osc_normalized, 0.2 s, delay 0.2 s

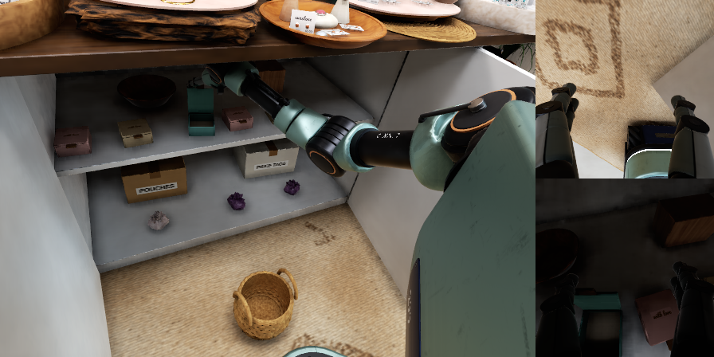R 641 -679 537, 42 -67 -62, -85 -53 0, 126, tips 0 -75 146, 12 74 147, -12 74 147. L 544 237 317, 0 0 -100, 0 -100 0, 126, tips 0 75 145, 12 -74 147, -12 -74 147. Camera 239 121 977, 18 -73 -66, -93 -34 12

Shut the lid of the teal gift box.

[-0.071, 0.114, -0.014, 0.057, 0.039, 0.001, -1.00, 0.000, 0.000, 0.000, 0.000, 0.000, 0.000, 0.000, 0.000, 0.000, 0.000, 0.000, 0.000, 0.000, 0.000, 0.000, -1.00, 0.000, 0.000, 0.000, 0.000, 0.000, 0.000, 0.000, 0.000, 0.000]
